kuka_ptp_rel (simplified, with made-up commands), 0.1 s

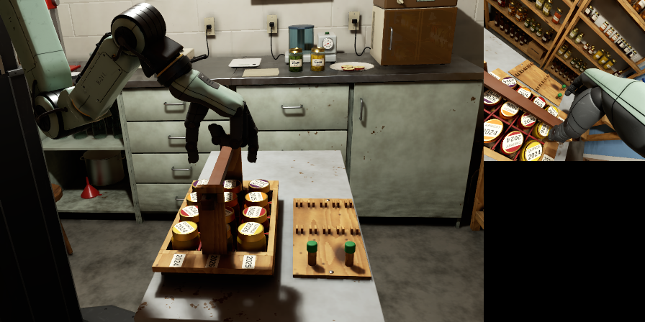R joints 13 11 117 19 -96 -25, 584 -34 226, 0 0 -100, 94 34 0, 62, tips 20 0 149, 20 110 150, 8 52 90, -13 48 80. Torso joints 749. Base. Camera 952 -715 531, -40 83 -38, 91 42 -5

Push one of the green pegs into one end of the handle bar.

PTP_REL {A1 -0.18, A2 1.47, A3 -1.38, A4 -0.10, A5 -0.05, A6 0.17}
GRIP(48.0)
SET_thumb({thumb_x 0.8, thumb_y 4.4, thumb_z 0.1})
SET_index({index_x 0.8, index_y -3.2, index_z -0.2})
